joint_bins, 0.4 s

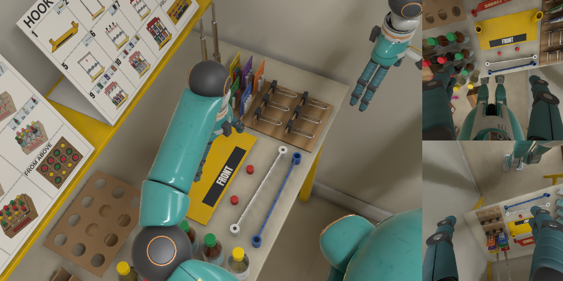R joints 7 131 24 116 135 -88 -54, 306 -318 371, 0 0 -100, 0 100 0, 126, tips 0 -75 146, 12 74 147, -12 74 147. L joints 109 36 -68 78 -77 101 -22, 475 16 319, 0 0 -100, 0 -100 0, 126, tips 0 75 145, 12 -74 147, -12 -74 147. Torso joints 482. Base. Camera 84 371 1208, 40 -35 -85, -73 -68 -6

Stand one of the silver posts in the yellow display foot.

126 129 128 127 128 129 127 255 128 128 128 128 128 128 128 128 128 128 127 128 126 128 128 127 255 128 128 128 128 128 128 128 128 128 128 128 127 133
